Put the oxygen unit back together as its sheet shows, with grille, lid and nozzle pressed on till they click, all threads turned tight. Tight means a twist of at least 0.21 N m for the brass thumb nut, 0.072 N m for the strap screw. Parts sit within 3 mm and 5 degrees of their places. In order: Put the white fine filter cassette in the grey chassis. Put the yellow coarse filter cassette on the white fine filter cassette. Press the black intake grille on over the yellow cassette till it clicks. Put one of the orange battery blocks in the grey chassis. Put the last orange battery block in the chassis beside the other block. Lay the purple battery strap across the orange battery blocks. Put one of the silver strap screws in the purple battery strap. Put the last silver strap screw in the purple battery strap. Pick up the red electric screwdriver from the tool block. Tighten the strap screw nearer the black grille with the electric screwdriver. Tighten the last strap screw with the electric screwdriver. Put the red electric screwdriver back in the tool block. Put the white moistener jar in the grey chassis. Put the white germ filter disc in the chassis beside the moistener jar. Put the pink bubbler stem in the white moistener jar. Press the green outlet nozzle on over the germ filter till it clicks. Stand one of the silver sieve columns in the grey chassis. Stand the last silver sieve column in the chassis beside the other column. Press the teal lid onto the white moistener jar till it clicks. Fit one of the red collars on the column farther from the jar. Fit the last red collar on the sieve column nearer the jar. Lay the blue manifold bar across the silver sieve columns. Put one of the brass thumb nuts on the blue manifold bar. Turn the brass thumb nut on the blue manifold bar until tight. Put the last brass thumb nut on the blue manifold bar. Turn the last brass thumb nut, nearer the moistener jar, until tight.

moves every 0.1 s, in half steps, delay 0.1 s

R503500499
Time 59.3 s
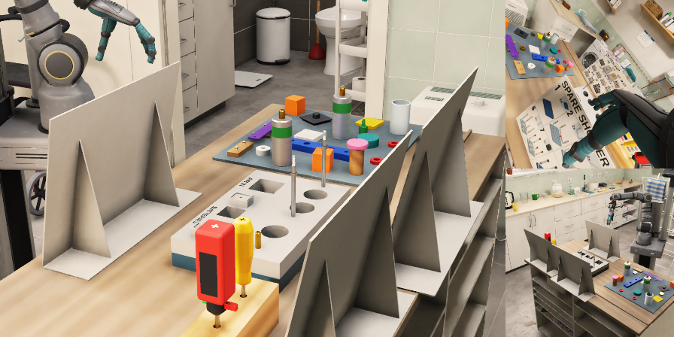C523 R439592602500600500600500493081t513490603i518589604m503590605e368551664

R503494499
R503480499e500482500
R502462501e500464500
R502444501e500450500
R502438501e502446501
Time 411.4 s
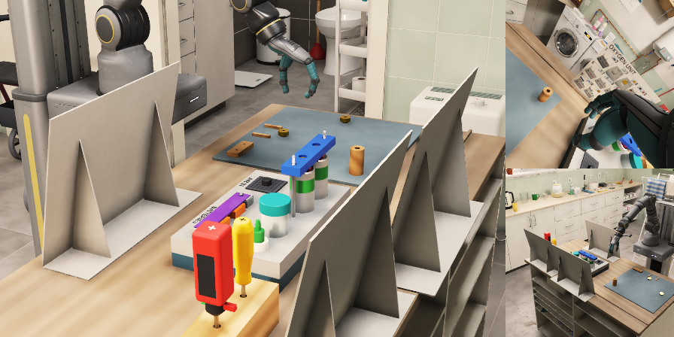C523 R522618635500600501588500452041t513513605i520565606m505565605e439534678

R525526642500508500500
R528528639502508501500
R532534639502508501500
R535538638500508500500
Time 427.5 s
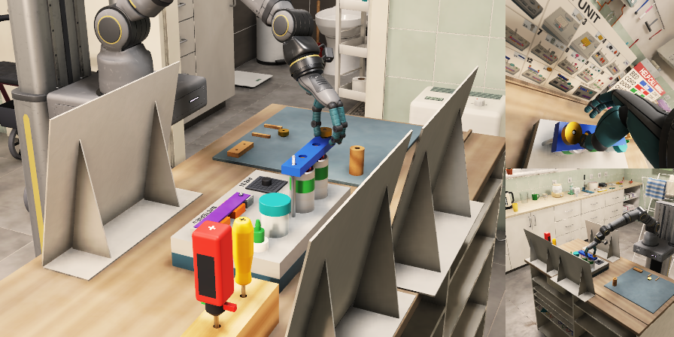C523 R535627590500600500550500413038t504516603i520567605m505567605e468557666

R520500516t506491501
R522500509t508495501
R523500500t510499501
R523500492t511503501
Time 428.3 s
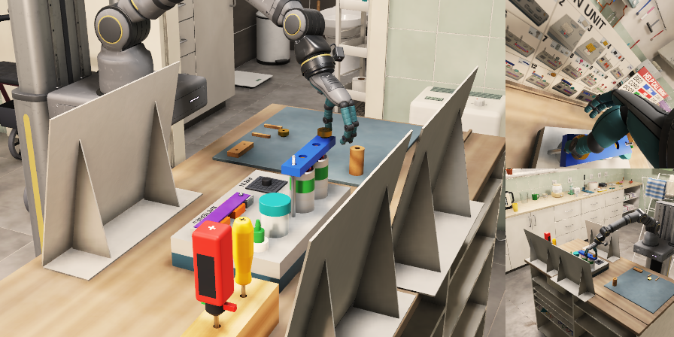C523 R540627591500600501550500414053t519502604i520567605m505567605e471560666

R485500477t497514500
R479498483t493511499
R473500487t490509499
R472500496t488504500
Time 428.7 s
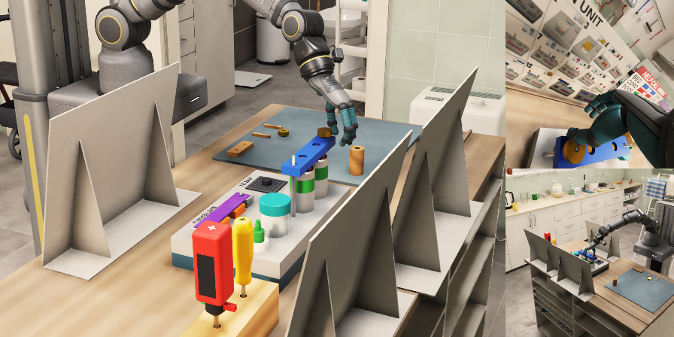C523 R539627589500600500550500413037t524518604i520567605m505567605e470561664

R474500505t488497501
R482502514t489492501
R488502521t491489501
R495502524t495486501
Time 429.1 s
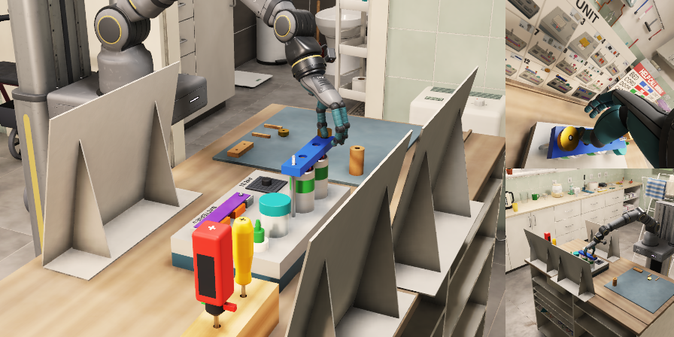C523 R535627589500600500550500413029t510525602i520567605m505567605e469558665

R505500526t499484502
R506500528t503485502
R499500530t505488501
R494500528t508493501
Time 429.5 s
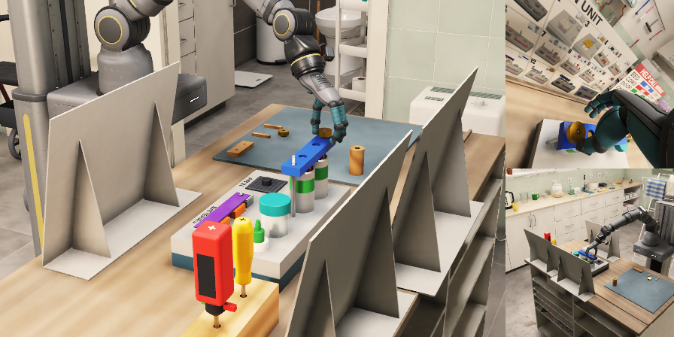C523 R535627592500600500550500414046t505509604i520567605m505567605e468556667

Rt507499500
Rt504505500
Rt501507500
hold
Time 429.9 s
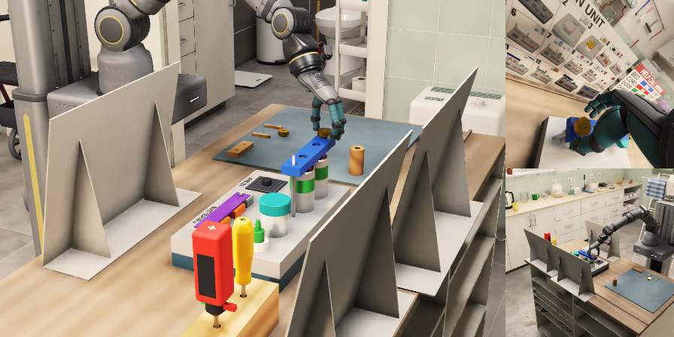C523 R535627595500600500550500414047t513508604i520567605m505567605e468554670

Rt500503500
hold
R503500493
R507500488
R517500489
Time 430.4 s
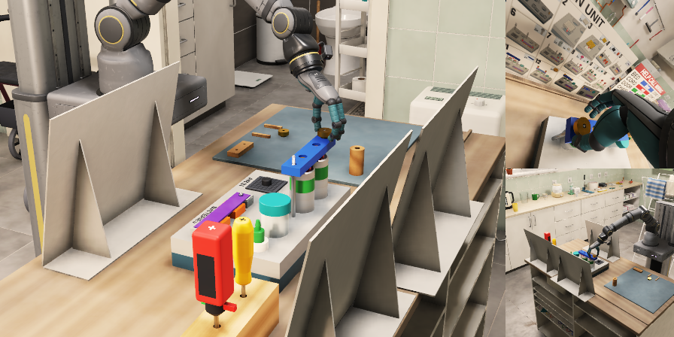C523 R535627595500600500550500413043t513512605i520567605m505567605e468554670

R523500496
R530498494
R532498489t502504500
R528500478t502506500
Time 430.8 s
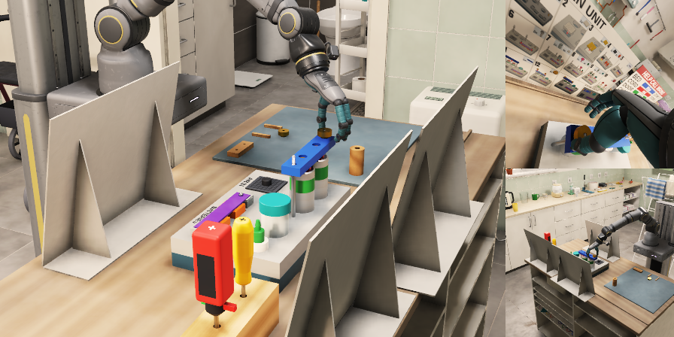C523 R538627594500600500550500414048t511507604i520567605m505567605e469557668

R518500470t501508500
R507500466t500509500
R494500466t498510499
R482500468t496508499
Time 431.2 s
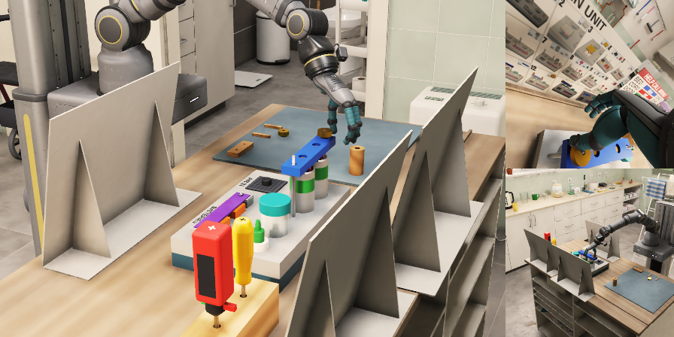C523 R542627590500600501550500413044t517511605i520567605m505567605e471561665

R473500475
R467500485t495501500
R467500496t496498500
R471500508t497496500
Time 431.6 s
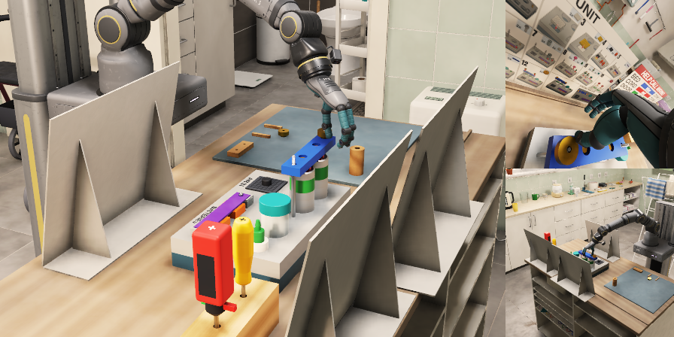C523 R538627587500600500550500413036t512518604i520567605m505567605e470561663

R476498519t499495501
R484498526t500495501
R492500531t501495501
R503500531t502495500
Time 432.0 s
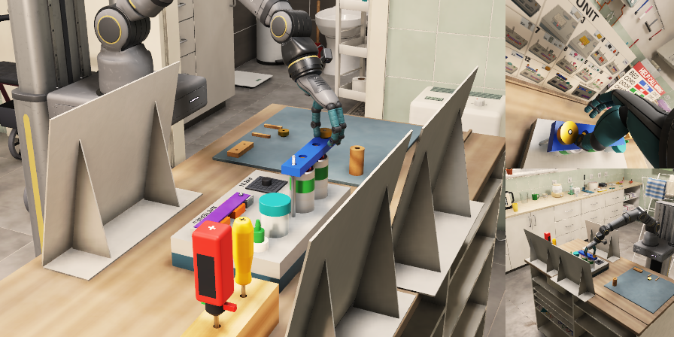C523 R534627589500600500550500414040t509515604i520567605m505567605e468557665

R513500528t504496500
R524498522t505497500
R529498513t505500500
R533500502t505502500
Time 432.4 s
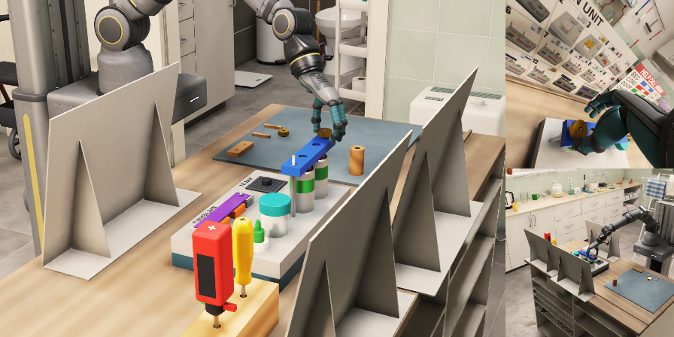C523 R536627594500600500550500414047t511508604i520567605m505567605e468555668

R531500491t504504500
R525502480t502505500
R515500472t500505500
R506500468t499505500
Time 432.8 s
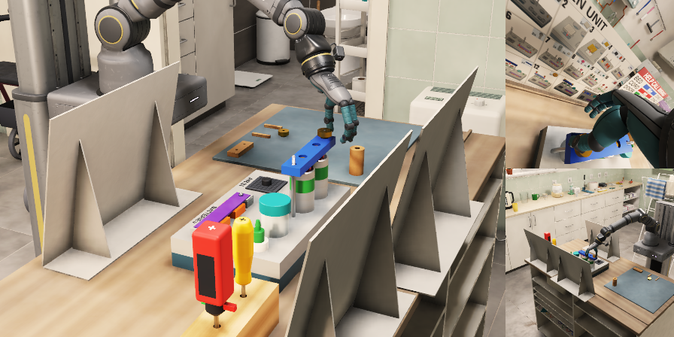C523 R541627593500600500550500413045t516509604i520567605m505567605e471559667

R496500466t497505500
R484498470t496504500
R474500473t494503500
R466500483t492501500
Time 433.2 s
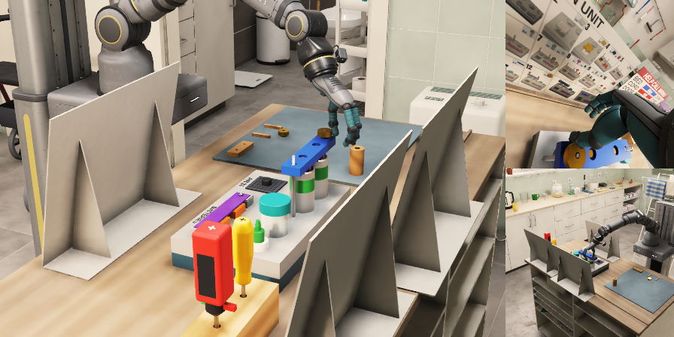C523 R541627588500600500550500413040t519515604i520567605m505567605e471562664

R465500495t492498500
R467500509t493496500
R471500519t495494500
R481500527t498494500
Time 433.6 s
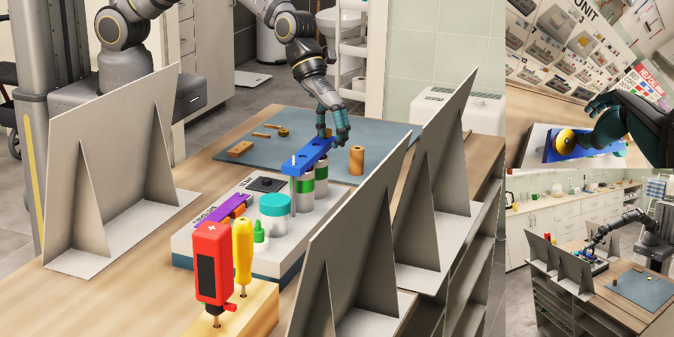C523 R535627587500600500550500413039t510516604i520567605m505567605e469559664

R490500531t500496500
R503498531t503498500
R511498528t504499500
R510498525t504500500
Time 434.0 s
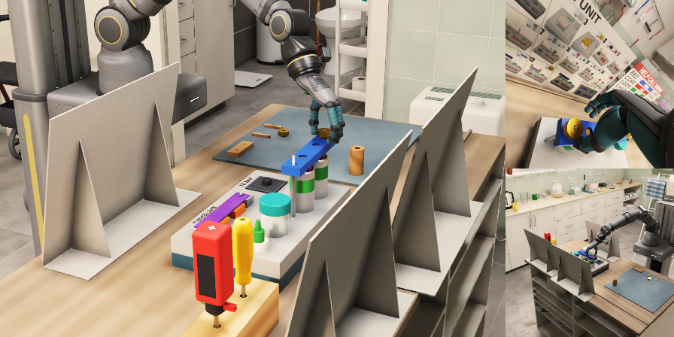C523 R534627592500600500550500414044t509511604i520567605m505567605e468555667

R502500522t505501500
Rt504502500
R495500507
Rt500501500
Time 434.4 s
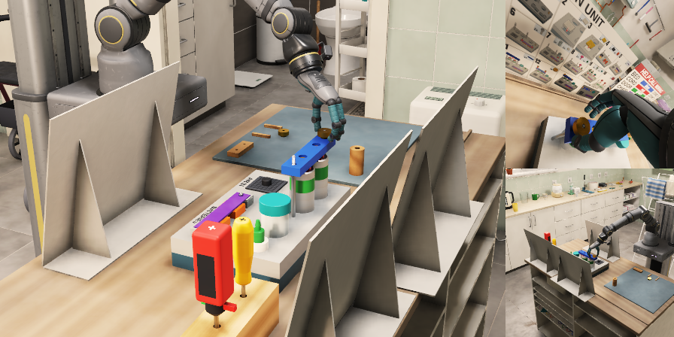C523 R534627595500600500550500414043t514511604i520567605m505567605e468554670

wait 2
R497502503500502500500t499505500i500495500m500495500
R495504507500498500500
R495506507502464501500i500495500m500495500
R496504505502426501500t500503500i499499500m500498499
